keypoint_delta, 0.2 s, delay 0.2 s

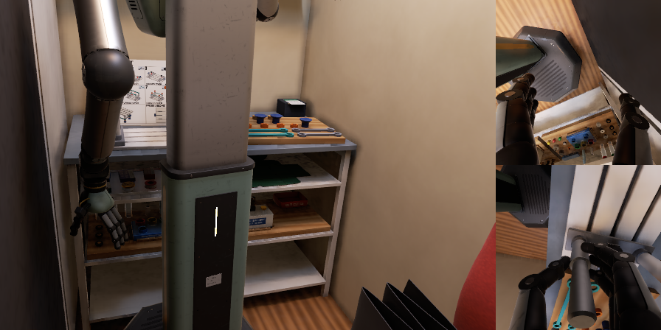R -190 383 1511, 1 100 1, -57 0 82, 26, tips 0 -20 144, 23 13 145, 0 23 147, -23 13 145. L -391 630 1029, -2 100 -1, -98 -1 22, 126, tips 0 76 145, 23 -74 147, 0 -74 147, -23 -74 147. Base. Camera 1301, 2 35 94, 100 -6 0

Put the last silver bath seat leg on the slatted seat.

R500500499503499496498499503t500499500i500501500m500501500r500502500 L500500500 B500500500
